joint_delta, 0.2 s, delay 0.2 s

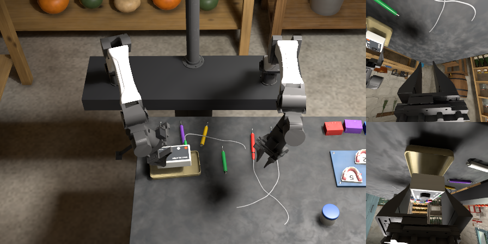R joints 17 32 90 51 52 -77, 439 -107 73, -9 62 -78, -99 -13 1, 70. L joints 1 37 54 64 60 -30, 548 222 200, 36 -50 -79, 65 74 -18, 27. Camera 1420 18 1496, -62 -3 -78, -2 100 -2

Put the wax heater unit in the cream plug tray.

R490527500495498477490
